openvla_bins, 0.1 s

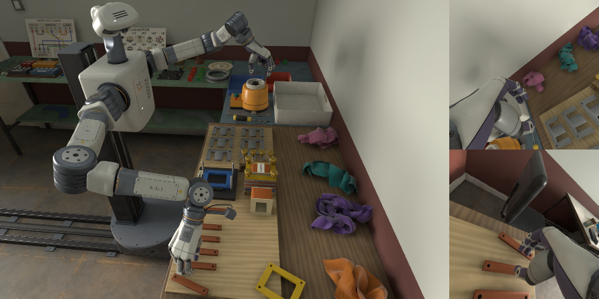R -94 333 798, 1 79 61, -39 57 -72, 28, tips 15 25 124, 24 68 125, 6 69 126, -10 40 66, -21 39 60. L 151 -321 1171, 1 79 61, -99 -5 9, 42, tips 15 -18 124, 24 -75 125, 6 -75 125, -10 -40 66, -22 -39 60. Base. Camera 807, -2 -79 -61

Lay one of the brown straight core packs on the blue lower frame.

126 135 121 130 129 130 76 128 128 128 128 128 128 128 128 128 128 128 128 128 128 128 128 128 128 128 128 128 110 128 128 128 128 128 128 128 128 128 128 128 128 128 128 128 128 128 128
